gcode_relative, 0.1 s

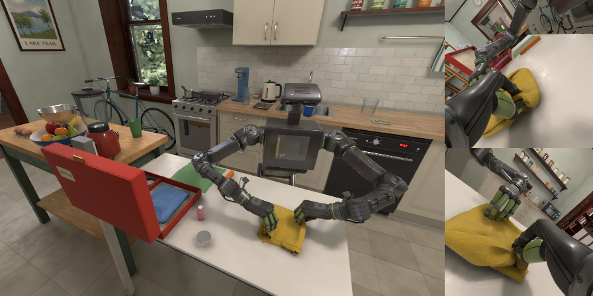R 494 -106 841, 17 45 -88, 29 83 48, 0, tips 13 42 124, 22 50 125, 4 52 127, -13 47 122, -28 49 109. L 427 16 828, -12 -35 -93, 30 88 -37, 2, tips 15 -35 124, 21 -52 126, 6 -52 126, -13 -45 120, -28 -49 109. Base. Camera 1088 -211 1469, -88 -14 -45, -17 99 1

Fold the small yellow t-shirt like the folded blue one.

T1 G91 G1 X0.0 Y-0.7 Z-0.3
T2 G91 G1 X0.0 Y0.0 Z0.0 A0.0 B0.0 C0.0 S0.0
